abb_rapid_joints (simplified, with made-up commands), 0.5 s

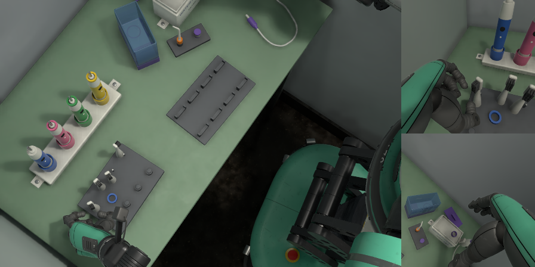R joints 66 27 -21 96 34 -109 22, 574 -223 354, 0 0 -100, 100 0 0, 96, tips 15 -12 123, 21 106 124, 4 106 125, -13 107 122, -28 104 102. L joints 26 45 -22 85 48 -43 49, 611 308 50, 24 -51 -83, -90 -43 -1, 14, tips 18 -27 107, 18 -68 108, 7 -44 74, -10 -40 66, -21 -39 60. Torso joints 284. Base. Camera 344 348 1309, 9 -24 -97, -91 -42 2
T_ROB_R: MoveAbsJ [66.1,27.0,-20.7,96.0,34.3,-108.9,22.4], v10, fine, tool0;
T_ROB_R: g_MoveTo 96.0;
T_ROB_R: Set_thumb [14.9,-12.0,123.1];
T_ROB_R: Set_index [21.1,105.6,124.2];
T_ROB_R: Set_middle [3.9,106.3,125.3];
T_ROB_R: Set_ring [-12.5,106.7,121.6];
T_ROB_R: Set_little [-28.1,104.4,102.2];
T_ROB_L: MoveAbsJ [25.8,44.6,-22.0,84.8,47.7,-42.6,48.6], v10, fine, tool0;
T_ROB_L: g_MoveTo 14.1;
T_ROB_L: Set_thumb [17.7,-26.7,106.7];
T_ROB_L: Set_index [17.7,-67.6,108.1];
T_ROB_L: Set_middle [6.5,-43.8,73.8];
T_ROB_L: Set_ring [-9.5,-40.0,65.8];
T_ROB_L: Set_little [-21.3,-38.8,59.6];
Set_torso [284.3];
Set_base [0.0,0.0,0.0];

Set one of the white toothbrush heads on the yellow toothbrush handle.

T_ROB_L: MoveAbsJ [27.3,41.3,-23.6,82.1,44.9,-41.6,48.9], v50, fine, tool0;
T_ROB_L: g_MoveTo 13.9;
T_ROB_L: Set_thumb [17.6,-26.8,106.7];
T_ROB_L: Set_index [17.8,-67.7,108.1];
T_ROB_L: Set_middle [6.5,-43.8,73.9];
T_ROB_L: Set_ring [-9.6,-40.0,65.4];
T_ROB_L: Set_little [-21.1,-38.9,59.7];
Set_base [0.1,0.0,0.0];
